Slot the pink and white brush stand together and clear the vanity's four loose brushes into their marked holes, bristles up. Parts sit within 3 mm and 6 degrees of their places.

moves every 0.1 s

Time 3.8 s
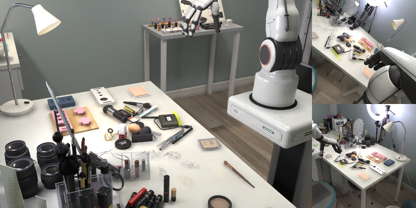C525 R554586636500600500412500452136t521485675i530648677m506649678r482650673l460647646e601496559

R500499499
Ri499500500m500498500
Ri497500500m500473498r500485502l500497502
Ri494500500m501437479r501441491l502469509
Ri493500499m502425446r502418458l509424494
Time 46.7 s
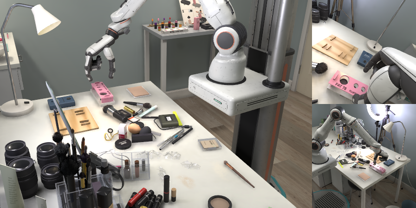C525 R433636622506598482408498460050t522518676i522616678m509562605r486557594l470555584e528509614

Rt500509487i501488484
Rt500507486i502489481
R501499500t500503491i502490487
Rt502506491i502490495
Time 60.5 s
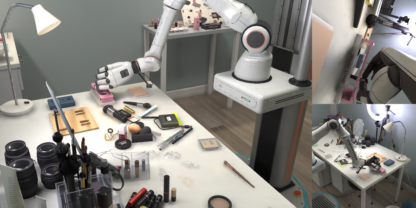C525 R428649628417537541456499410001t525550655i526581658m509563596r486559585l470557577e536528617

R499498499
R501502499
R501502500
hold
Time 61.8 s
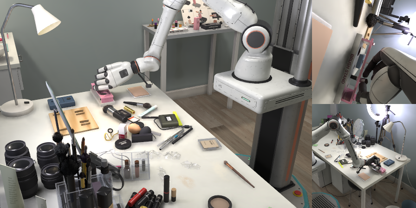C525 R427649628417538541456499410008t525545655i525587658m509562598r486558587l469556579e536528617

Rt500498500m500500503r500500503l501498504
Ri500501499m500500503r500500503l500500502
Rm500500503r500500503l500500503
R505495498m500500503r500500503
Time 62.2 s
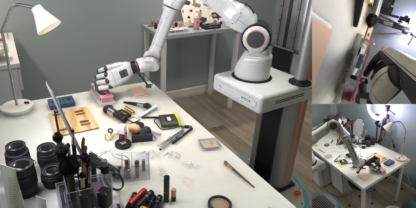C525 R427649628417538541456499410011t525544655i525589656m509562601r486559591l469555583e536528617

R511489495m500500503l501500502
R518483488500500498500m499500503r500499502
R525480478498500494500
R530482468495500491500m500500502l500500501
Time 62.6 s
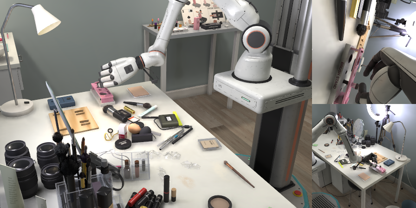C525 R436643621419543540456499410011t525544655i525589656m509562605r486558593l470555584e542519614

R531488461492501487500r500499501
R531495457491501483500
R532498457491501482500
R533499458492502483500
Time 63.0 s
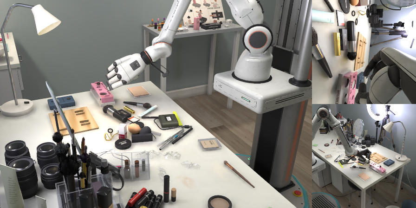C525 R450642602432565534454499411011t525544655i525589656m509562606r486557594l470555585e553508603

R534499459493503483500
R534499460493503484500
R535498460493504485500
R534498460493504485500
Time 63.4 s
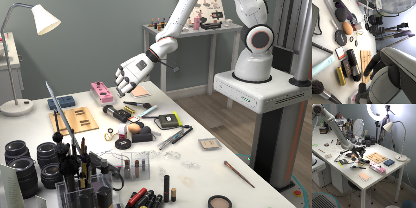C525 R466643584451582530449501414011t525544655i525589656m509562606r486557594l470555585e564500595

R534498459494504486500
R533497459494505488500
R533497458494505488500
R532496458494505489500
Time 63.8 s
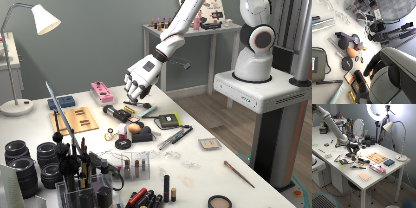C525 R481642566469591526443504418011t525544655i525589656m509562606r486557594l470555585e574496589

R532497458494505490500
R533497459495505491500
R533497459495505491500
R534498458495505492500
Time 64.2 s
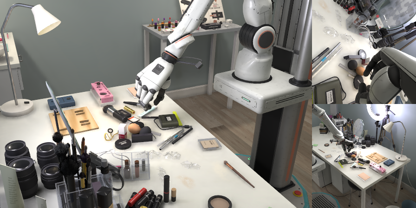C525 R496640548483596522437506422011t525544655i525589656m509562606r486557594l470555585e582494585

R535498459495505493500
R536498460495505493500
R537499460495506493500
R535500462496506494500
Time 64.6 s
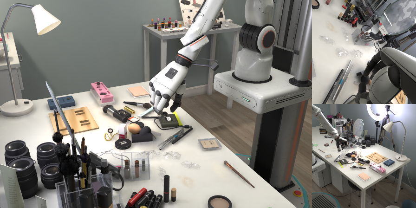C525 R511639530493598517431508428011t525544655i525589656m509562606r486557594l470555585e589493583

R534501463496506495500
R534503464495506496500
R537505463495507497500
R538505462494508497500
